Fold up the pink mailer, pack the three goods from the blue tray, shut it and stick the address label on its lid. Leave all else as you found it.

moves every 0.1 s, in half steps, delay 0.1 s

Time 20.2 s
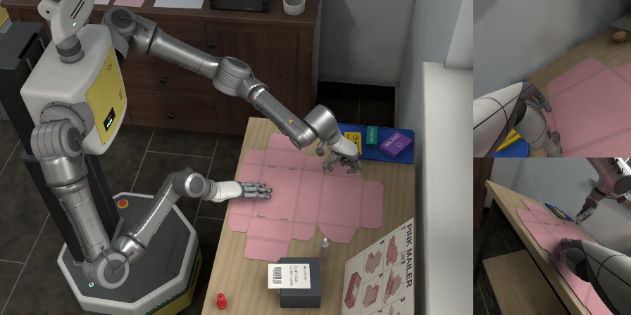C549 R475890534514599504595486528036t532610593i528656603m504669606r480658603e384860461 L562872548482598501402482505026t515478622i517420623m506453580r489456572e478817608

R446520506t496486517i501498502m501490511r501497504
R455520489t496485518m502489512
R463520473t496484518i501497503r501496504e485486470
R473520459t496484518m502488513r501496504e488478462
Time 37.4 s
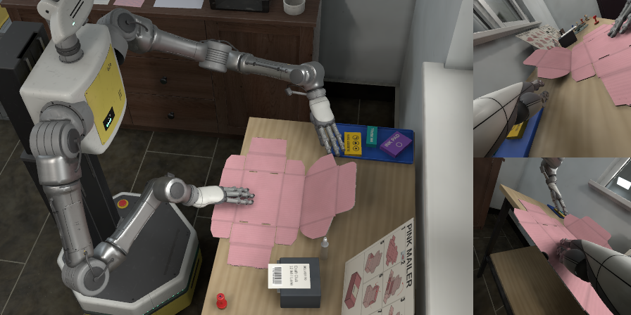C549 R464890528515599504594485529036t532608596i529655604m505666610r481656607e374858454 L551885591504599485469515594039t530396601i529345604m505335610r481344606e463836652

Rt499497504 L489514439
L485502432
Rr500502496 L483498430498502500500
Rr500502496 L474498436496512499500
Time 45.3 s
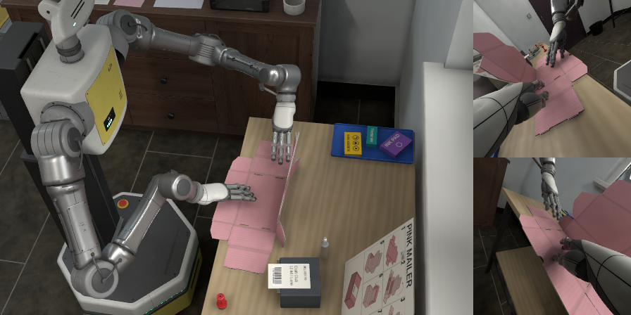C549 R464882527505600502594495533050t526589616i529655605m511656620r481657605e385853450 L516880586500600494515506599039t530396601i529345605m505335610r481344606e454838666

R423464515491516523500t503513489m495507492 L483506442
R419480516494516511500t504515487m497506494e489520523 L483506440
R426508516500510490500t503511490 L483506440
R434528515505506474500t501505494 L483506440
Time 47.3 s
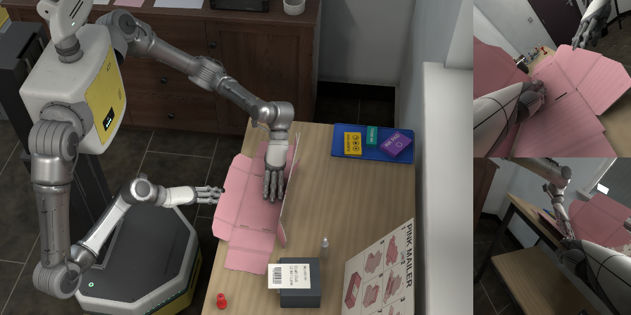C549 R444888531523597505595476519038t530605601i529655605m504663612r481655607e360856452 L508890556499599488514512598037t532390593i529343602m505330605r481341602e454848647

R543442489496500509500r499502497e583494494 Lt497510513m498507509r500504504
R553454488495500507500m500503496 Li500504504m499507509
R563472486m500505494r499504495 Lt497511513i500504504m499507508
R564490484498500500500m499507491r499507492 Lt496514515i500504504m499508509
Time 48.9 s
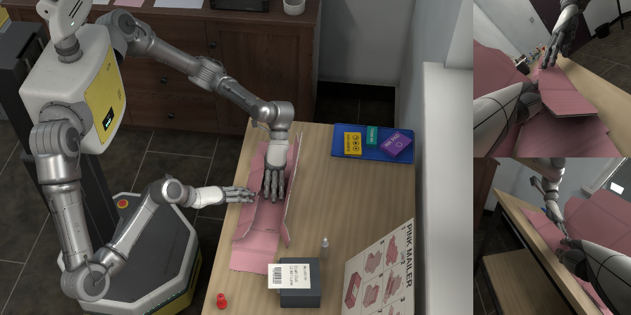C549 R464881522518598505592482534040t530605601i529655604m501668606r481656606e379843438 L509889555499599487513513598036t531392596i528345605m503333607r481344605e454848647

R487458468502462510500m503497504 L493530506t497510512
R498454464505464511500m504498502 L495534513i502501502m503509511
R511442455509466514500r499501498 L498532529m503510511
R518434443514472519500r499502498 L502528545t497510513m503510512
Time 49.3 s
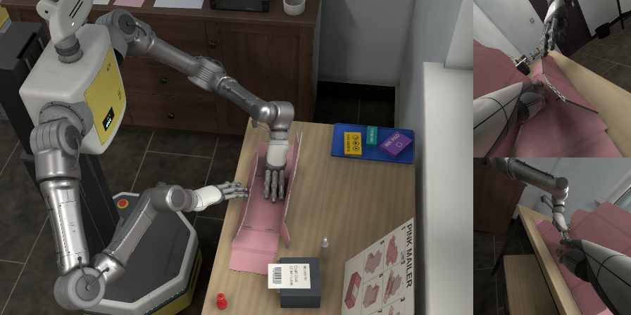C549 R462872515510599511581486557039t530605601i529655604m504665610r482654608e385819423 L509890556499599486513514598037t532391593i529343603m504331605r481342603e453848648

R513432428518482527500r499502498 L504524556t497510513m503511513r500503504
R504440417519490531500r500502498e516312460 L507524560t497509513i502505506r500504505
R499448414519496529500e507334478 L507522558m502514516
R500456418516500527500e494386489 L506522554t497508512i501506506m502515517r499504505e505494511
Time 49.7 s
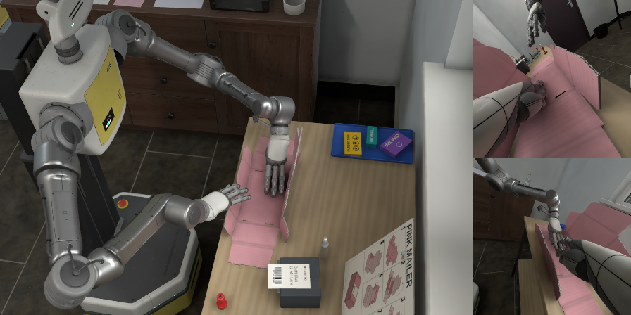C549 R463861502493597521575491566039t530605601i529655604m505665610r481656606e388792415 L510891563500599487514513598038t532390592i529342601m505330604r482341602e453847652

R499468447512502518500 L506524554m502516517r499505505e500494518
R498484480506500509500 L508524556m502518519
L507522560m502519520r499505506
L507522560m502520520r499505506
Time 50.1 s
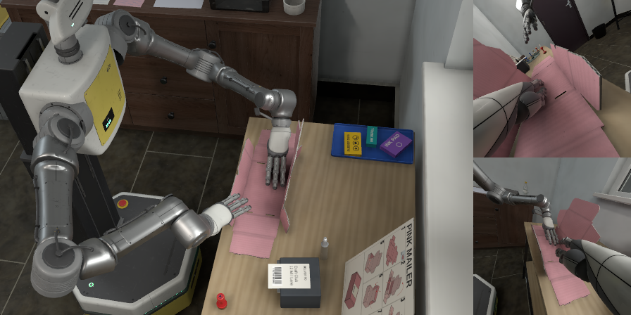C549 R462854491481594530576494565039t530605601i529655604m505665610r481656605e386777414 L512890572500599487515513598037t532390593i530344602m505330605r481342603e451845659

L505518542i500505505m502520520r499506506
L500514516i500505506m502521520
L497514505i499505506r499505505
L497516505r499505505
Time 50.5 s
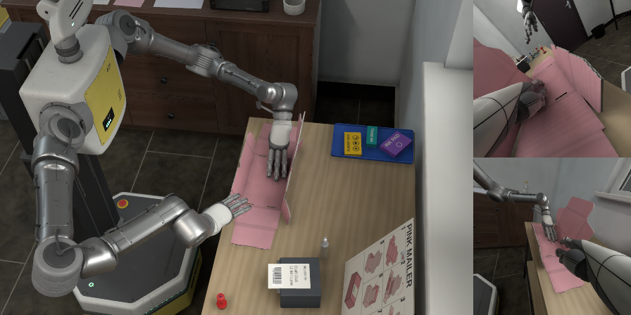C549 R462854491481594530576495565039t530605601i529655604m505665610r481656605e387777414 L512889577500599487515513598036t532392596i530346605m505333608r481345606e451844661

Lm501520518r499503504
Lt499505507
Li499502502m502520518
Rt498494507i498497505m500496505r500500501 Lt499505506r500502502
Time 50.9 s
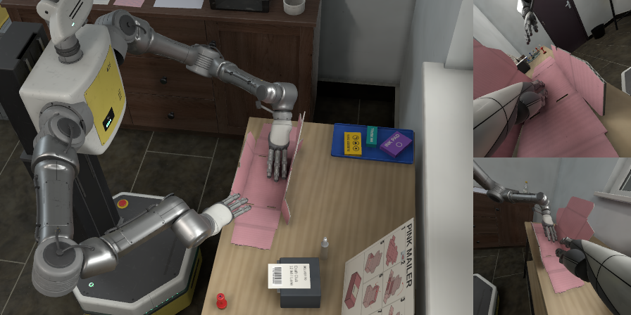C549 R462854491481594530576495565039t530605601i529655604m505665610r481656605e387777414 L512889577500599487515513598035t531392597i529347606m505334610r481346608e451844661

Rt492467526i494485515m499469521r501482515 Lt498507508
Rt485430536i490476521m499412518r503432524 Lt498508509r500501501
Rt482407526i490468522m502391476r507396493 Lt498506507i499501502r500500501
Rt486421509i493474515m503420452r507411454 Lt499505506i499501501r499500500
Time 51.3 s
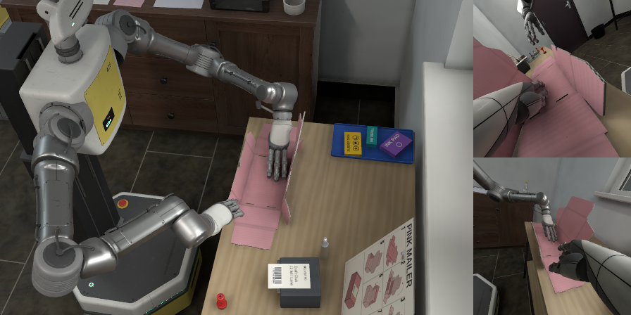C549 R462855491481594530576495565044t520559632i521637622m503601635r482610629e386777414 L512889577500599487515513598036t531393597i529347606m505334610r481345607e451844661

Ri497481509r507456447 Li499500501m502520518r500501501
Rt497476495 Lt499504506i499500500r500501500
Rm500499493r500499491 Lt499504505
Rt499496499i500498501m500500495r500501495 Lt499503505i499505505r500499498
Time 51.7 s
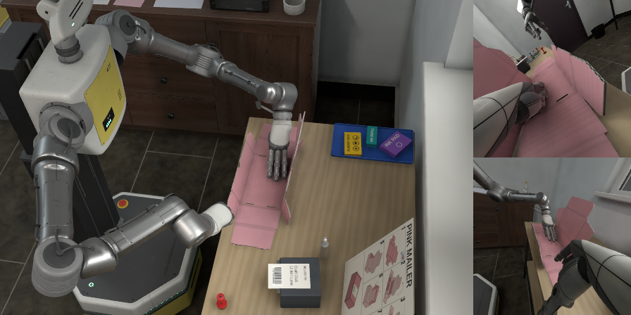C549 R462854491481594530576495565070t509493634i516612634m506547584r489543575e386777414 L512889577500599487515513598036t531392597i528347607m505334610r481346608e451844661

R504502507502512502500t500503500i500496501 Lt499504505i500499498m501520518
R505504513507526505500t501508501i500493501 Lt499503504r500499497
R506504517510534506500t502511500i500491500r500500499 Lt499505506i500498497r500498497
R506504517511536506500t502510500i500490500 Lt499505505i500499497r500498496
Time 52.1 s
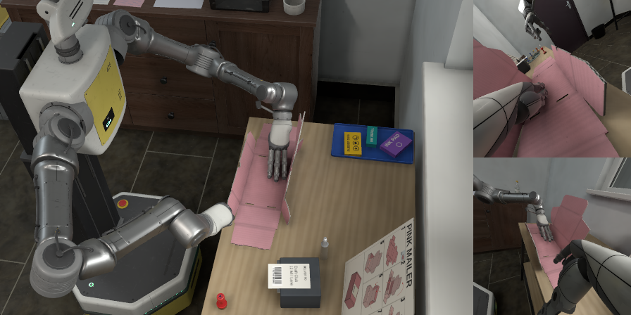C549 R464855493483592536585495553060t510499634i516604636m506547581r489544572e385778414 L512889577500599487515513598036t531392597i528347607m505334610r481346608e451844661

R506506519511536506500t502509498i500490499 Lt499504505i500499497r500498496
R504506520511536506500t501506498i500494500 Lt499503504i500499496r500497495
R506506519510536506500t501505497i500494498 Lr500496493
R506506519509536504500t500505500i500494500m500500499 Lt499503504i500502500m501521518r500496492
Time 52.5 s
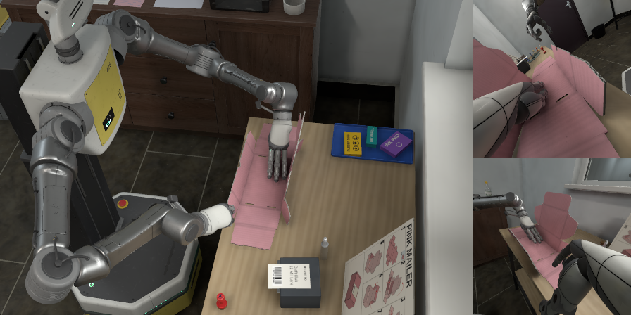C549 R465856497489588545594496532046t512508632i516595635m506547581r489544571e382785413 L512889577500599487515513598036t531392596i529346605m505334609r481345607e451844661

R506508519511536504500t500501500i500500499 Lt499503504i500499499r500495492
R508508517513536505500t500502500i500499500 Lt499503504i500501502r500497495
R510510516513536505500t501509498i501492499m500500498r500500498 Lt499502504m501522519r500502503
R510514516513534505500t501516498i501484499m500500496r500500497 Li500500501r500503505
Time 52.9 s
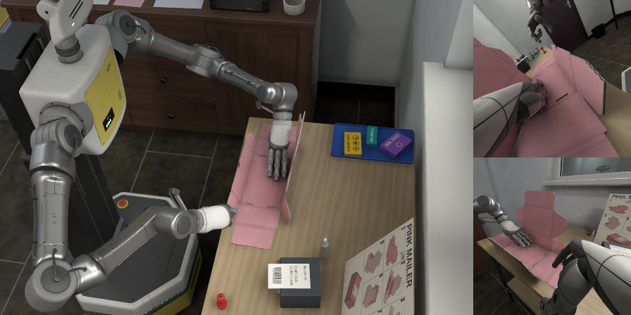C549 R467858501499583555600498504038t513514632i516589634m506547579r489544571e375804416 L512889577500599487515513598036t532392596i528346605m505333609r481340600e451844661

R512518516517534502500t500515497i501484498r500500497 Lt499502503i500501502m500522520r500503505
R516524515521532502500t498492500i499508499m500500502r500500502 Lt499505505m500523520
R521534512526526498500t498492501i500508500m500500503r500500502 Li501499500r500501501
R526544509530518496500t497486501i499513499m500500503r500500503
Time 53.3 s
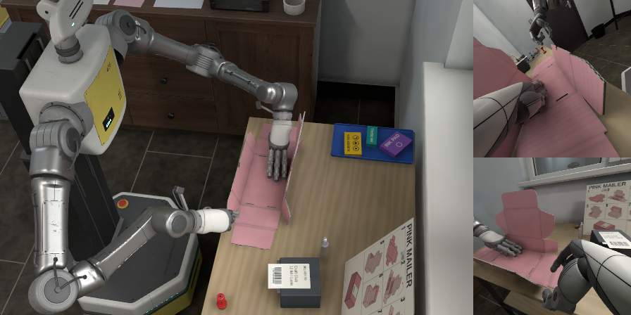C549 R471862504511574566598501482033t513517631i516586633m506547579r489544570e369822422 L512889577500599487515513598037t531392596i529345605m505333609r481343605e451844661

R527546529522510497500t499494500 Lt499503505m500524521
R527540558e525576550 Lt499503505i500499499
R541530565e549564547 Lt499502504i500499498
R559522546e564544539 Lt499502503m500524521
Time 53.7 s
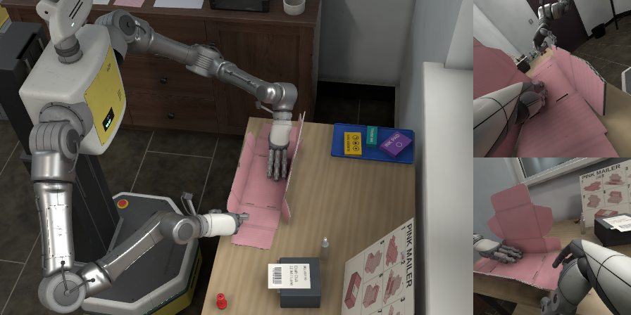C549 R478870513515567572598502478041t512511631i516591632m506547580r489544572e372837432 L512889577500599487515513598037t532392596i529344604m505333609r481343605e451844661

R574512529e574524529
R582504521e579512526 Lt499505506i500499499
R574500537e575518535 Lm500525521
R556500557t500501499e564530547 Lm500525521
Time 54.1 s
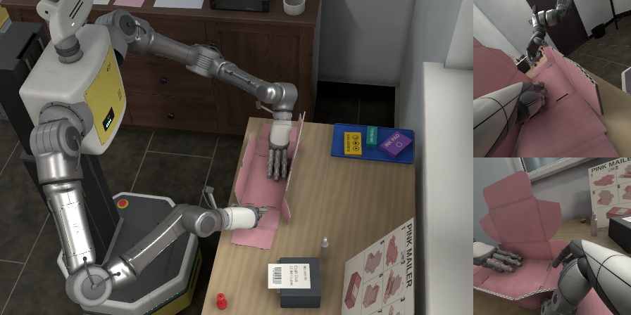C549 R493872519515567572598502478042t512510631i516591632m506547580r489544572e388840438 L512889577500599487515513598037t531392596i529345604m505334609r481343605e451844661

R530500526e533512521 Lt499505506i500498497
R511498465e500480480 Lm500525521
R501498420e479456453
R498498408e476444448
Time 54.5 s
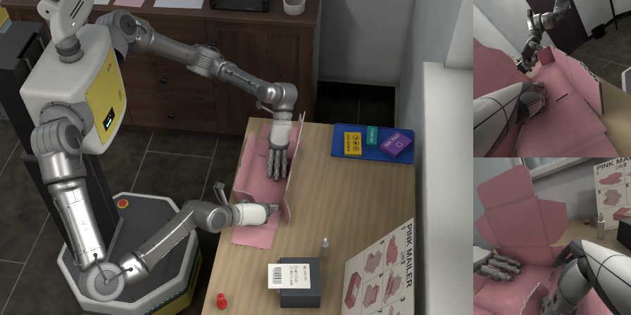C549 R497872517515568572598502478042t512511630i516591632m506547580r489544572e392841439 L512889577500599487515513598037t531392596i529345605m505334609r481343605e451844661

R513500417500496500500e501430451 Lt499504505i500498497m500526522
R530500430500488500500 Lt499503504
R551500452500480500500 Li500498497
R563500472500476500500 Lt499502503i500499499
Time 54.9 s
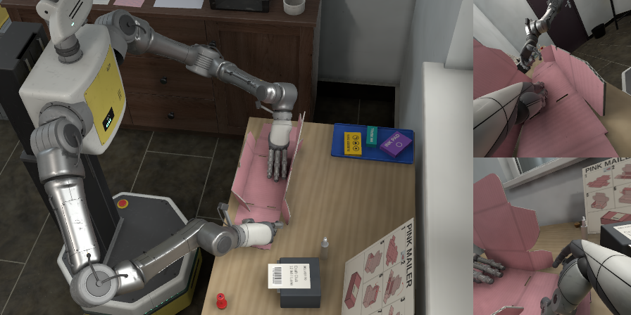C549 R503873501509567574599502486042t512511630i516591632m506547580r489544572e396821427 L512889577500599487515513598037t531393597i529345605m505334610r481343605e451844661

R562500493500474500500e624368497
R543496509498476500500e618376513 Lt500501502
R527498519496480501500e578434522 Li500498497
R505496532498480500500e535496519
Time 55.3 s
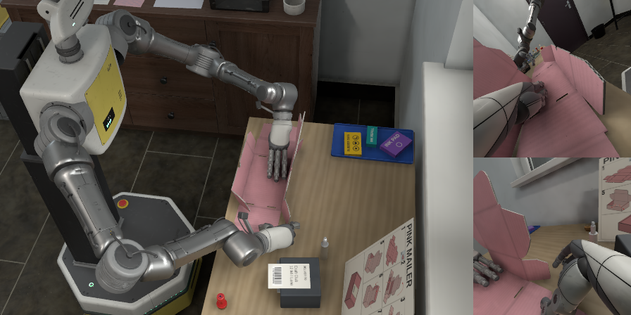C549 R512873501498567574600501501042t512511630i516591632m506547580r489544572e415801427 L513889577500599487515513598037t532392596i529344604m505333609r481343605e451844661

R470496539500482502500e505506505 Lm499527522
R446498534498488500500e496482493
R441500529498496500500e489474486 Lt499502503m499528523
R445500529500502502500e460526484
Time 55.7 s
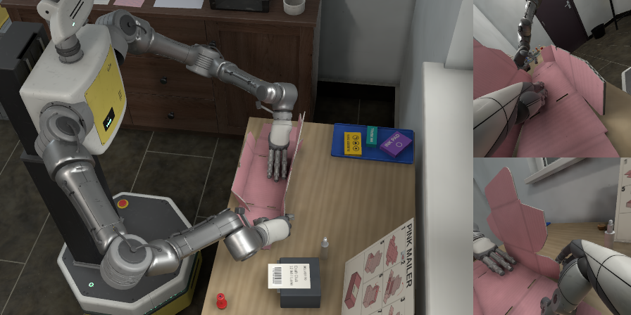C549 R504873507491568573599501511042t512511630i516592632m506547580r489544572e417797427 L512889577500599487515513598036t531392596i529345605m505334610r481343605e451844661

R447498530502506502500e427580485 Lt500502502
R456500534502516500500 Lt499503503
R472500541502528500500
R488500550500536500500i501498500
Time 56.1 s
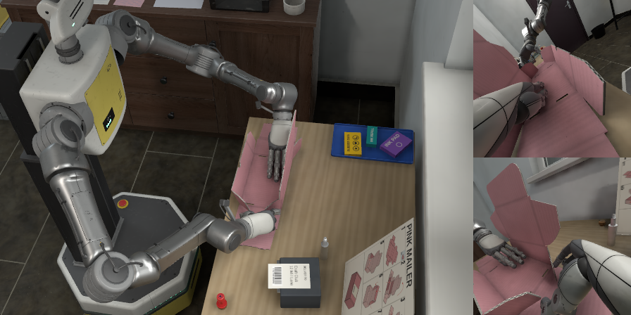C549 R496872514498568574600502501042t512511630i515592632m506547580r489544572e400820428 L512889577500599487515513598037t531393596i529345605m504334610r481343605e451844661

R499500562500538500500 Lt500501502
R507500570502530498500
R512502575502520498500t500500501i501499501 Lt500500501m500528522
R516502572500512500500i501499501 Lt500501501
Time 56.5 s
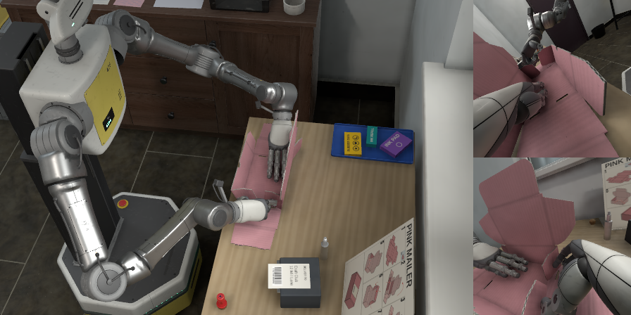C549 R497872527514567573598501480041t512511630i516590632m506547580r489544572e394844443 L512889577500599487515513598036t531392596i529345605m504334610r481343605e451844661

R516502564
R509502541t500499500i500501500 Lt500502502
R504500518 Lt500501502
Ri500502500 Lt500501501m500528523
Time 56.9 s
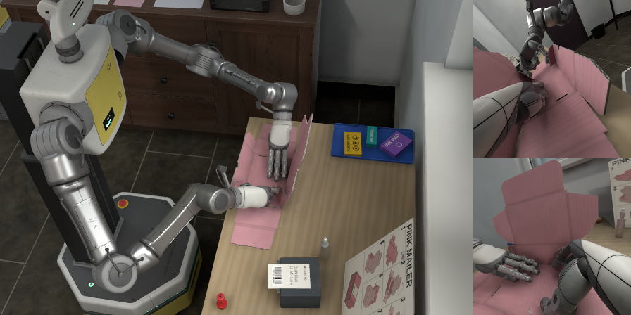C549 R499872536515568572598502478041t512511631i517590632m506547580r489544572e397850451 L512889577500599487515513598036t531392596i529345605m505334610r481343605e451844661

R500500500
hold
Ri500502500
Lt500500501
R502502500
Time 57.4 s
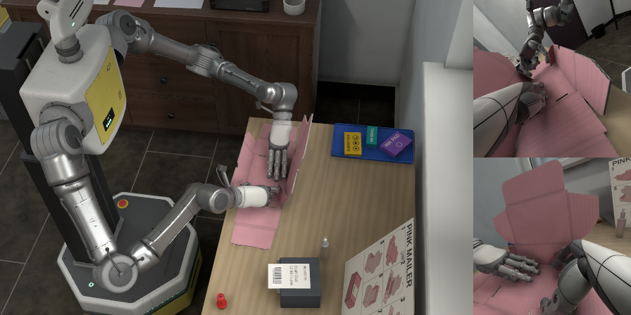C549 R499872536515568572598502478042t512511631i517591632m506547580r489544572e397850451 L512889577500599487515513598037t531392596i529345605m505334609r481343605e451844661

Ri499502499
Lt500501502
Lt500502502
hold
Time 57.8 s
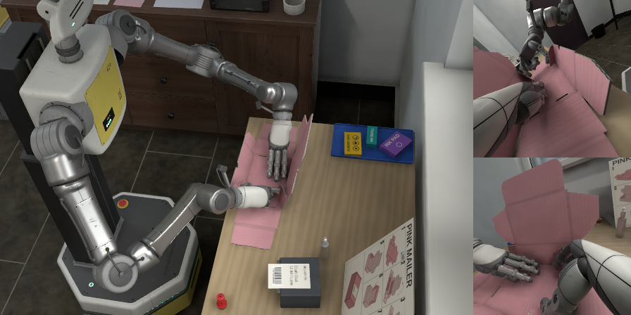C549 R499873536515568572598502478042t512511631i516592631m506547580r489544572e397850452 L512889577500599487515513598036t532391596i529345605m505334609r481343605e451844661

R497498486t501502497i500497497 L498520509m500529523
R490496453t501506494i500493494 L498524509t499502503
R481494422t502509492 L498526509i500499499
R478492409t501504495i500495495 Lt499502503i501500500
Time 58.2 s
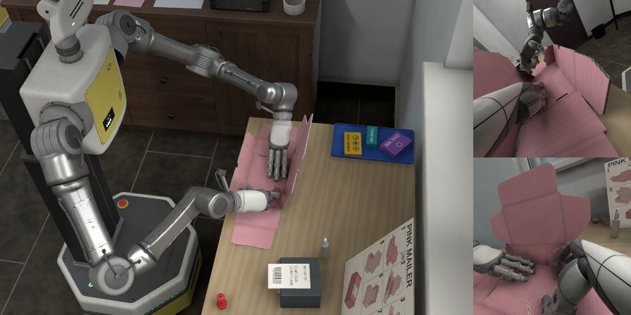C549 R497872527515568572597502478033t514517625i516585626m506547580r489544572e393846445 L513890577500599486515514598036t532391595i529344604m505333609r481343605e451845661

R480492408498496500500t501502497i501495497 Li500500499
R485488415494486501500 Li500499498
R490482424488478501500t500501500 Li500501500
R492482436484470500500t501502500 Li500501501
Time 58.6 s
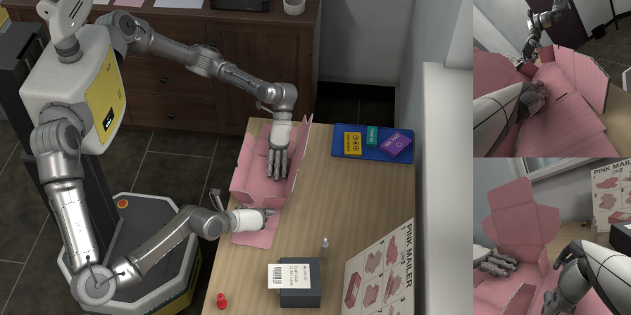C549 R494870509509571570599501486029t514518622i517580623m506547580r489544572e389830430 L513890577500599486515514598036t532391595i529344603m505333609r481343605e451845661

R494484452483466498500t500505501i501494499r500500499
R496490464483466496500t500499500i499500500e548376459
R499494476484466491500t500501500i500499500e550392475 Lt499503504
R500498482483466489500i499503501e550404487
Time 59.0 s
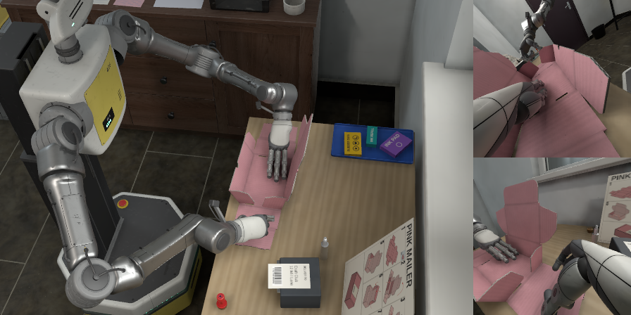C549 R492868501497578562599496510026t515520622i517578623m506547580r489544571e397806421 L513890577500599486515514598036t532391595i529345604m505333609r481343605e451845661

R499502486485466487500r500500501e550412495
R497502488485466487500e549420501
R497504488484466485500i500501500
R498504490484466485500
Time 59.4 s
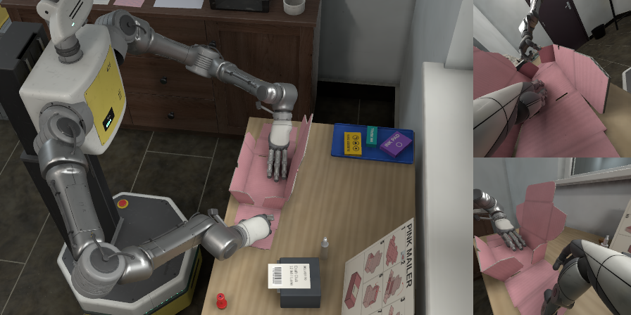C549 R492869497491585552593489534026t515521622i517580624m506547580r489544572e406790421 L513890577500599486515514598036t532391595i529345604m505333609r481343605e451845661

R497504495484466485500
R497504497484466485500 Lt499502503
R497506495486466485500
R497506495486466485500 Li500501501
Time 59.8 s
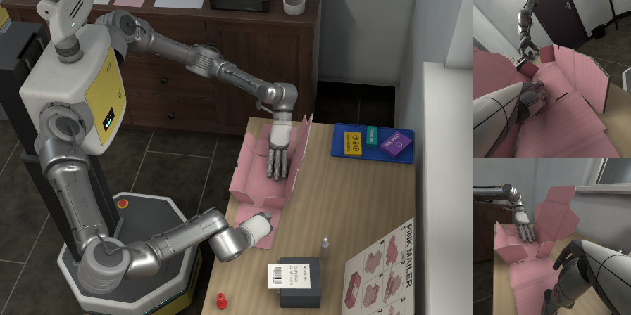C549 R491870495491590542583484554026t515521622i517580624m506547580r489544572e408790421 L513890577500599486515514598036t532391595i529345604m505333609r481343605e451845661

R497506495486466485500
R497506495484466485500
R496506493484466485500 Li500501501
R496506493486466485500
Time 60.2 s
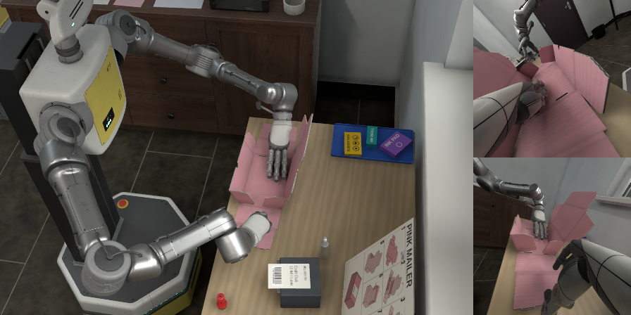C549 R490872492493595529563482576026t515521622i517580624m506547580r489544572e408795422 L513890577500599486515514598036t532391595i529345604m505333609r481343605e451845661

R497506495486466485500 Li500501502
R497508495486468485500e514504507
R496506493486468485500
R496506493486468485500 Li500501501
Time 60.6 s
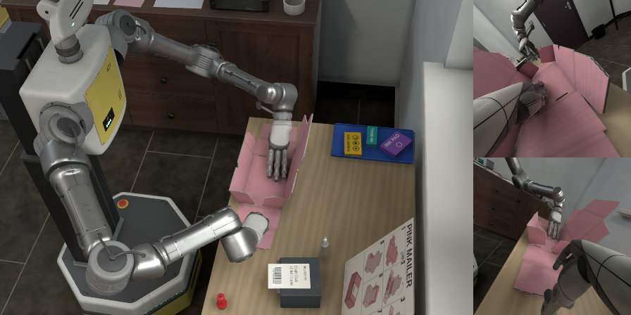C549 R490874490498598519540484590026t515521622i517580624m506547580r489544572e410796423 L513890577500599486515514598036t532391595i529345605m505333609r481343605e451845661

R497510495487472487500 Li500499500
R498522502492484493500
R500532508 Li500501501
R502536510 Li500504504
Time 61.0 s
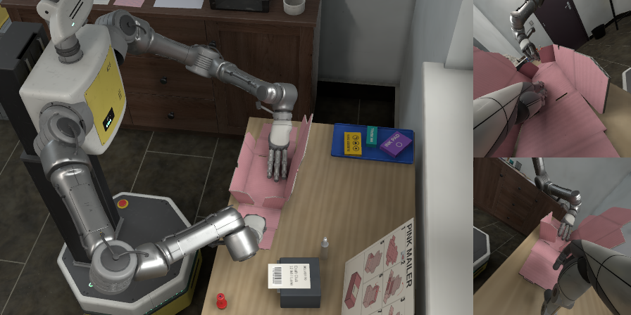C549 R490877490502599513527487595026t515521622i517580624m506547580r489544572e411798424 L513890577500599486515514598036t532391595i529345605m505333609r481343605e451845661

R503530512 Li500504504
R503516516 Li500499499
R502506518 Li500499498
R503506524 Li500499497
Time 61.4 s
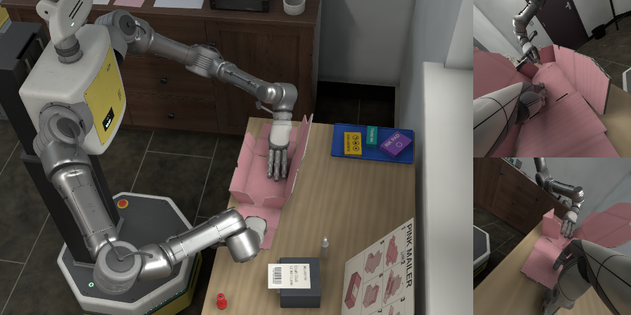C549 R490881492502599513528487595026t515521621i517580624m506547580r489544572e413801426 L513889577500599486515514598036t532392596i529345605m505334609r481343605e451845661

R503502522502500500500
R503492514506500499500 Li501499497
R502480508511500495500e493498495 Li501499497m500528523
R502468508515500495500t501505501 Li501499497
